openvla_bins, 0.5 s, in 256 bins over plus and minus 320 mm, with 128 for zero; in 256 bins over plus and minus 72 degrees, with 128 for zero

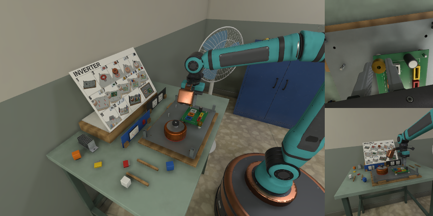R 155 -27 871, 1 82 58, 92 22 -32, 23. Base. Camera 1385, -1 -82 -58

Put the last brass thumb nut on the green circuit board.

128 131 130 128 128 128 35 128 128 128
